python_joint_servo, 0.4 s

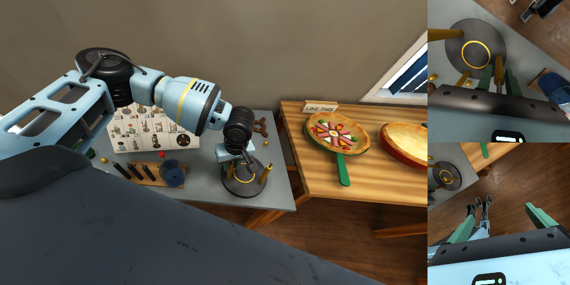R joints 19 123 35 108 -47 104 -145, 335 -369 1268, 0 0 -100, 0 -100 0, 110. L joints 115 21 -107 108 88 -74 -61, 419 54 898, 0 0 -100, -54 84 0, 28. Torso joints 448. Base. Head 20 52. Camera 160 26 1355, 58 21 -78, 34 -94 0
right.servo_j([0.332, 2.153, 0.610, 1.889, -0.822, 1.819, -2.525])
right.gripper.move(0.110)
left.servo_j([2.006, 0.371, -1.876, 1.882, 1.536, -1.283, -1.069])
left.gripper.move(0.028)
torso.move(0.448)
base.move(0.000, 0.000, 0.000)
head.move(0.352, 0.901)

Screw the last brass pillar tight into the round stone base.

left.servo_j([2.004, 0.371, -1.873, 1.883, 1.533, -1.286, -0.102])
